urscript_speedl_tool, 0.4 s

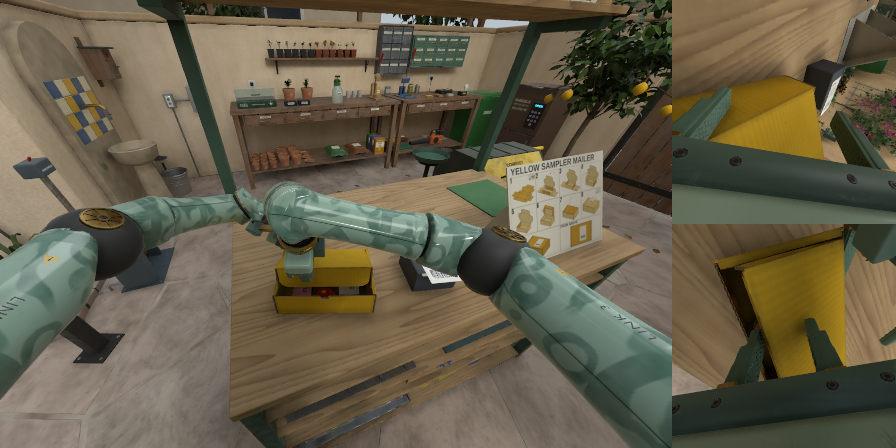R -67 384 347, 0 95 32, -1 -32 95, 45. L -58 417 474, 83 56 2, 56 -83 -1, 109. Base. Head 0 37. Camera 514, 0 60 80, 100 0 0

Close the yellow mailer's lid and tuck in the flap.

speedl(in_tool([0.002, -0.060, 0.038, -0.17, 0.00, -0.01]), a=5) # right
rq_move(115) # right
speedl(in_tool([0.000, 0.000, 0.000, 0.00, 0.00, 0.00]), a=5) # left
rq_move(0) # left
set_base([0.000, 0.000, 0.000])
set_head([0.00, 0.00])
